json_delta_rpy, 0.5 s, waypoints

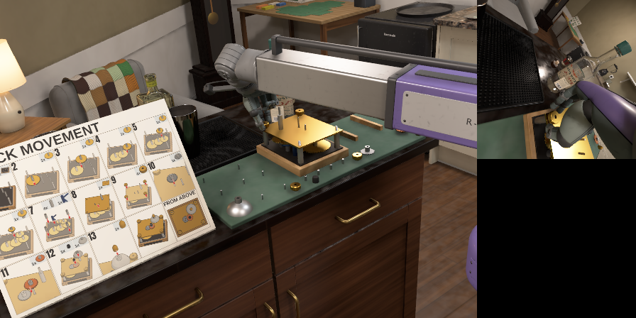R 748 375 101, -10 -19 -98, 89 -45 0, 29, tips 14 25 122, 24 69 123, 7 70 123, -8 30 73, -17 30 63. Base. Camera -411 626 599, 88 -13 -45, -21 -97 -12

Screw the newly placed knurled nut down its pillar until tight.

{"arm": {"position": {"x": -2.1, "y": -1.1, "z": 0.2}, "rotation": {"roll": 0.3, "pitch": 0.1, "yaw": 58.3}, "grip": 0.22, "thumb": {"thumb_x": 0.6, "thumb_y": 4.1, "thumb_z": 0.0}, "index": {"index_x": -0.7, "index_y": -3.0, "index_z": 0.0}, "middle": {"middle_x": 0.0, "middle_y": -4.9, "middle_z": 0.1}, "ring": {"ring_x": -1.2, "ring_y": 1.3, "ring_z": 4.8}, "little": {"little_x": -0.6, "little_y": 2.0, "little_z": 7.9}}}
